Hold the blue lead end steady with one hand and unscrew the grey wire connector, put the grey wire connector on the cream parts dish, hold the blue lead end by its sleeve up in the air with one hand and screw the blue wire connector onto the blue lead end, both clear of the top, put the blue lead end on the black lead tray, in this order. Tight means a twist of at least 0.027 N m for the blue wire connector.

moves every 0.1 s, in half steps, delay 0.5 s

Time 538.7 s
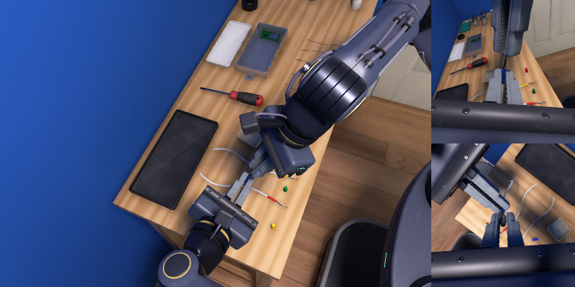C559 R501642318457590495472492596010e577605379 L497651319545531584577534446005e524603220

R509486504e499502503
R517476509500504500500
R523476519499512498500
R526492540498526497500
R528516562497540495500
R523544582495550496500
R519564586495550496500e532506534
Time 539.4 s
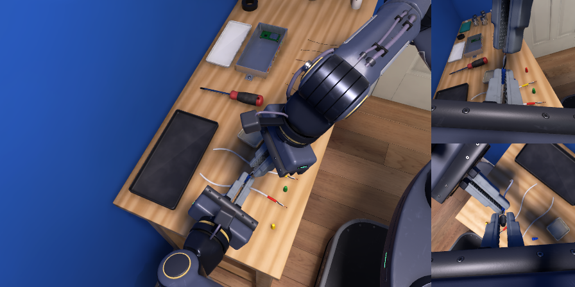C559 R501641318457590495472492596010e577604379 L497651319545531584577534446005e524603220

R513578588496550498500e525514534
R509582585499548498500e520516530
R509582585498548501500e518514526
R510584587498548501500e515516526
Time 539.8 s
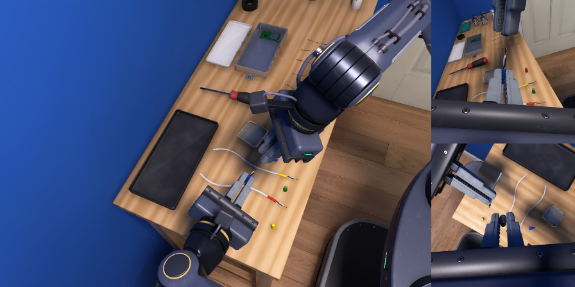C559 R506640326458591501488494599010e583602382 L497651319545531584577534446005e524603220

R510586587499548503500e510518524
R507582582500546504500e503520521
R501582572500542504500e494526517
R493580558500536504500e482532513
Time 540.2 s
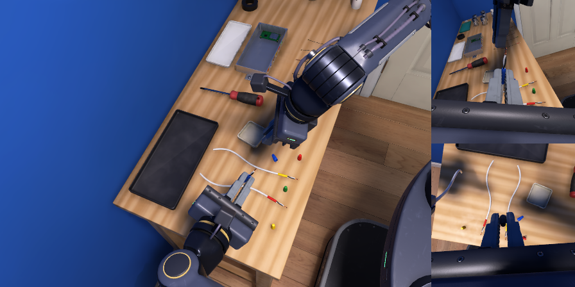C559 R508654344462592512523497597010e589603389 L497651319545532584577534446005e524603220

R483576538500528504500e469536507
R477566521502520503500e462536502
R480552510502512503500
R487532505501508502500
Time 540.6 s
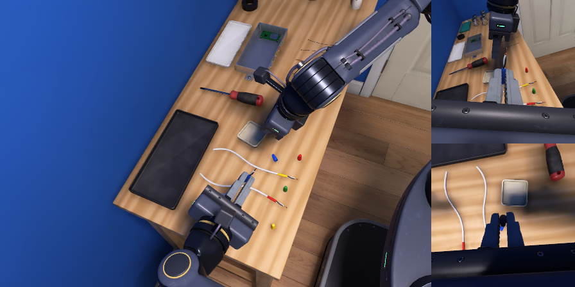C559 R509672361467591523554498584010e591607394 L497650319545531584577534446005e524602220

R497514502
hold
hold
hold
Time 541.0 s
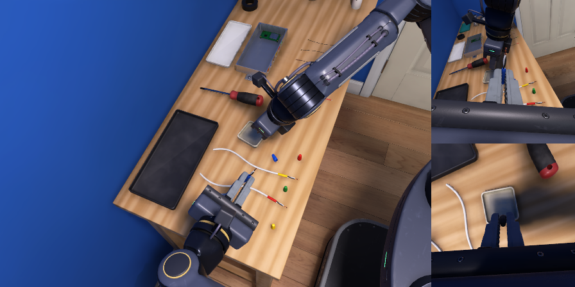C559 R507686370470591530570500572010e586614395 L497650319545532584577534446005e524603220

hold
hold
R500498500
hold
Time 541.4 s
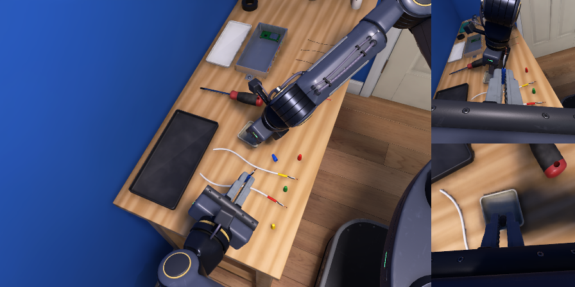C559 R504692371471590532573500568010e583616395 L497651319545531584577534446005e524603220

hold
R502498499
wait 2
R501504502
R498510504
R494518506
R492522507
R494522506
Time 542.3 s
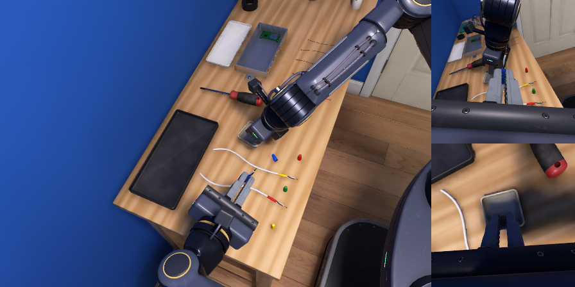C559 R504692371471590532573500568010e583616395 L497651319545531584577534446005e524603220

R496518505501500502500
R498512504
R499508503498500501510
hold
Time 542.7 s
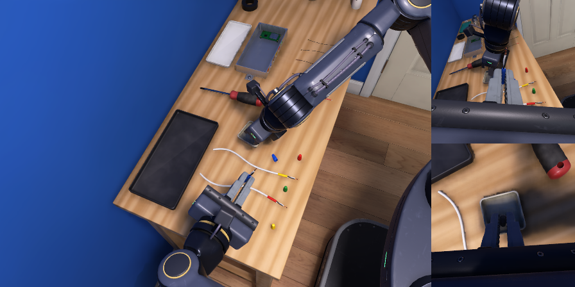C559 R503695372471590532573500568010e582617395 L497651319545532584577534446005e524603220

hold
hold
hold
hold
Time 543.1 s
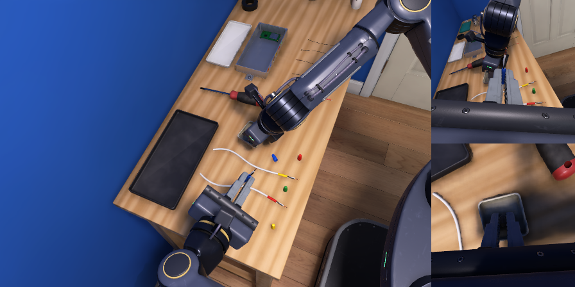C559 R502698373470590532573500568010e581619395 L497651319545532584577534446005e524603220

hold
hold
R502490499
R503482498
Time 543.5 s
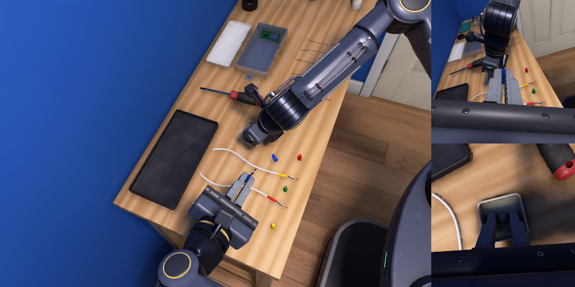C559 R502699373470590531573501568020e581620396 L497651319545532584577534446005e524603220

R506468494e506490499
R510458489500502500500e511484498
R514458485495506499500
R519464477487514494503
R526478466475524489500
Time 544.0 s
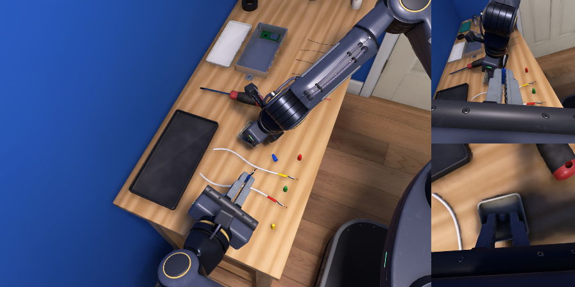C559 R502699373470590531573501568020e581619395 L497651319545531584577534446005e524603220

R530490454466534486500
R536500448463542480500
R537506445463542478500
R533512450470534481500e486524504
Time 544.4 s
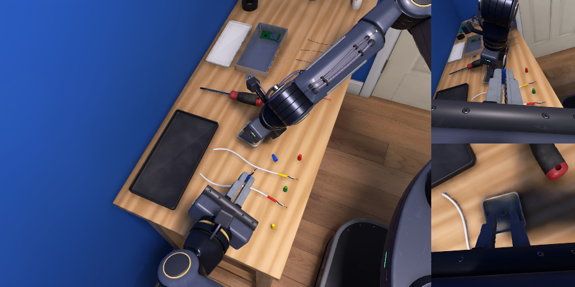C559 R503691371471591531574501567020e583616395 L497651319545531584577534446005e524603220

R532520455476528484500e487526505
R524522469487518489500e489520504
R515520479494508494500
R508512490
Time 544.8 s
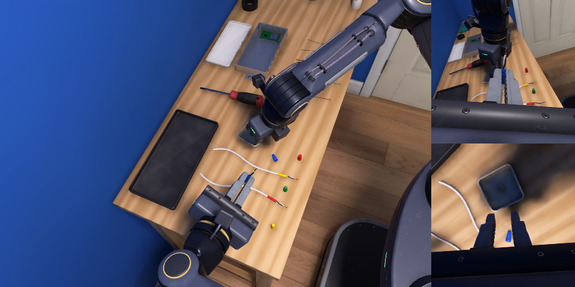C559 R509689363486598516588505548023e583616395 L497651319545532584577534446005e524603220

hold
R502498499
hold
hold
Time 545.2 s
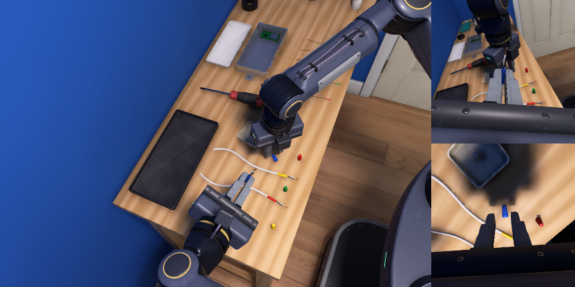C559 R515692354499600501596501529023e581620395 L497650319545531584577534446005e524603220

R503504501
R501510502500496500500
R501518502500492500500
R501522502500492500500
R503522501
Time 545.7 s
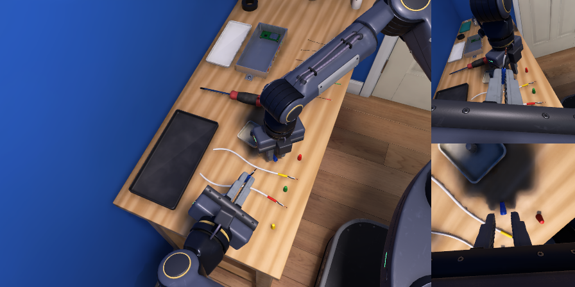C559 R516694353500600500596500528023e580621395 L497651319545531584577534446005e524602220

R502520499
R502514499
R502510499
hold
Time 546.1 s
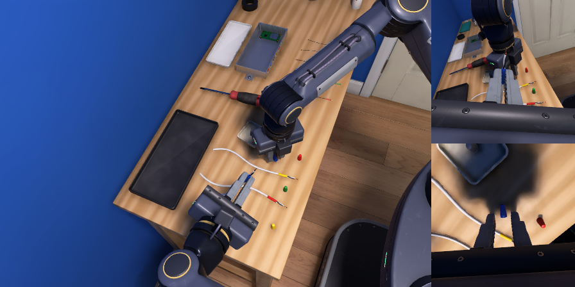C559 R516696353500600500595500530023e580622396 L497651319545532584577534446005e524602220

hold
hold
R501498502500498500477
hold
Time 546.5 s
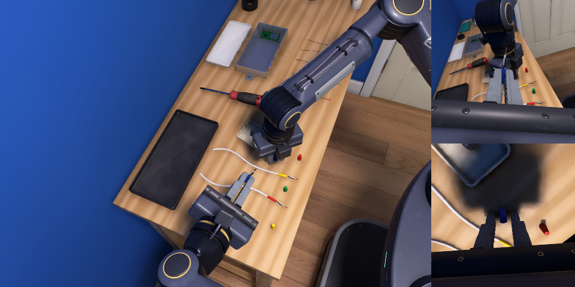C559 R516700353500600500595500532023e579623396 L497651319545531584577534446005e524602220

hold
hold
hold
hold
hold
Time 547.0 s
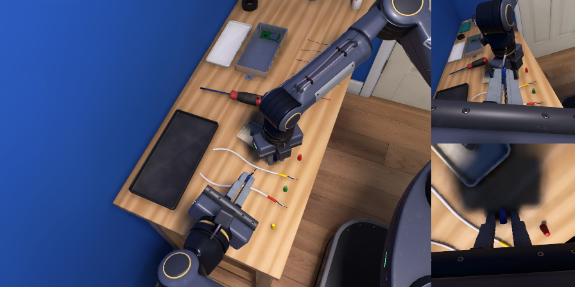C559 R516701353500600500595500533023e579624396 L497651319545531584577534446005e524602220

hold
hold
hold
R502488499
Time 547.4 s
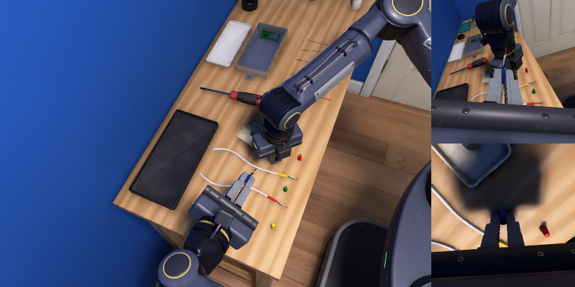C559 R516701353500600500594500533010e579624396 L497651319545531584577534446005e524602220

R502476499500502500500
R501456495498506501500
R503444489496514500500e510482497
R499438475492530502500
R495440461487548501500
R494442448482562501500
R495446445479568501500
R494444440477572500500e507476489
